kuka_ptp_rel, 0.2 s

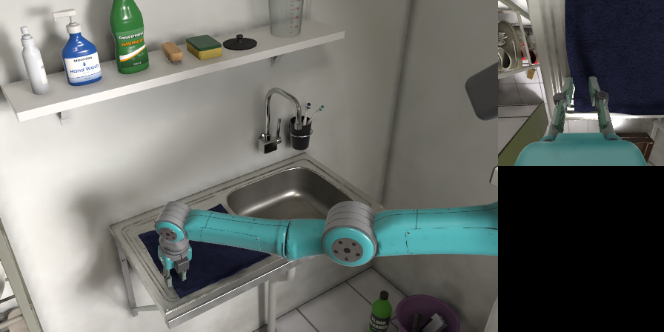R joints -40 68 20 -10 -78 42, 984 532 850, 24 -1 -97, 0 -100 1, 27. Camera 87 851 1790, 71 -44 -54, -54 -84 -2

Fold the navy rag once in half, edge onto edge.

PTP_REL {A1 0.11, A2 -1.69, A3 3.40, A4 0.09, A5 -1.38, A6 -0.30}
GRIP(17.5)
